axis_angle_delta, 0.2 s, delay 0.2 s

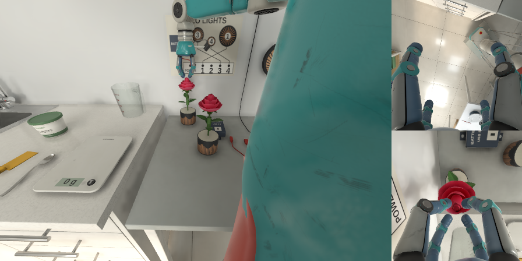R 480 -603 1099, 0 0 -100, 26 97 0, 27, tips 0 -20 123, 20 0 123, 0 20 123, -20 0 123. L 412 214 1366, 0 0 -100, 0 -100 0, 126, tips 0 73 123, 73 0 123, 0 -73 123, -73 0 123. Base. Head -59 34. Camera 121 -76 1225, 42 -71 -57, -86 -51 0

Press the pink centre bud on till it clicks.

right position: 0.0 0.0 0.0; gripper: 1.1; thumb: 0.0 1.0 0.0; index: -0.8 0.0 0.0; middle: 0.0 -0.9 0.0; ring: 0.9 0.0 0.0
left position: 0.0 0.0 0.0
base: 0.0 0.0 0.0
